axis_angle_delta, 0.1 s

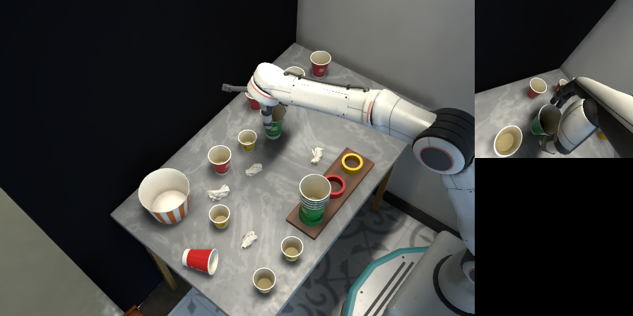R 746 -45 111, 1 0 -100, 44 -90 0, 83, tips 21 14 177, 34 119 178, 9 118 178, -14 57 93, -30 55 85. Base. Camera 178 628 1152, 42 -38 -82, -74 -67 -7

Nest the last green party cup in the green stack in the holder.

position: 0.0 0.0 -0.5; rotation: 0.06 -0.97 -0.22 0.1; gripper: 6.5; thumb: 0.0 1.0 0.0; index: 0.0 -1.1 0.0; middle: 0.0 -0.8 0.0; ring: 0.0 0.1 -0.1; little: 0.0 0.0 0.0
base: 0.0 0.0 0.0
